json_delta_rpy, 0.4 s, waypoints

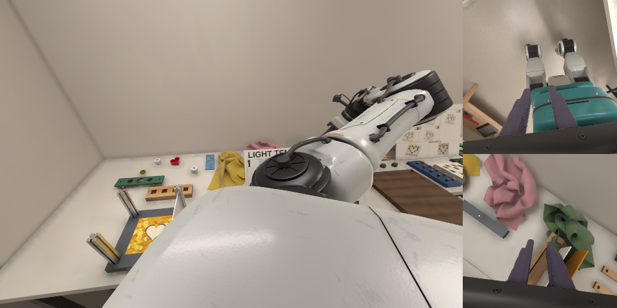R -150 -819 159, 32 -28 -90, -66 -75 0, 25. L 259 94 278, -34 0 -94, 0 -100 0, 34. Base. Head -75 35. Camera 93 -85 540, 21 -79 -57, -97 -26 0

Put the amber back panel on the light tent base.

{"right": {"position": {"x": -90.3, "y": -14.6, "z": -12.0}, "rotation": {"roll": -1.7, "pitch": -1.8, "yaw": -28.0}}, "left": {"position": {"x": 0.1, "y": -0.2, "z": 0.0}}, "head": {"pan": 0.1, "tilt": 0.0}}
